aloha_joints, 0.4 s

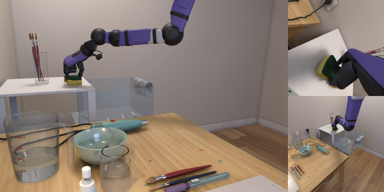R joints -55 10 83 -12 -50 -34, 295 484 154, 40 4 -92, -6 100 1, 18, tips 14 21 123, 15 72 123, 6 35 85, -9 31 76, -18 32 68. Torso joints 517. Camera -819 601 327, 89 -39 -23, -40 -92 2
[-0.961, 0.181, 1.456, -0.206, -0.873, -0.600, 0.19, 0.014, 0.021, 0.123, 0.015, 0.072, 0.123, 0.006, 0.035, 0.085, -0.009, 0.031, 0.076, -0.018, 0.032, 0.068, 0.517]

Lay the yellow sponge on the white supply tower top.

[-0.960, 0.188, 1.414, -0.199, -0.836, -0.613, 0.03, 0.015, 0.029, 0.122, 0.015, 0.069, 0.123, 0.006, 0.035, 0.085, -0.009, 0.031, 0.076, -0.017, 0.032, 0.069, 0.517]
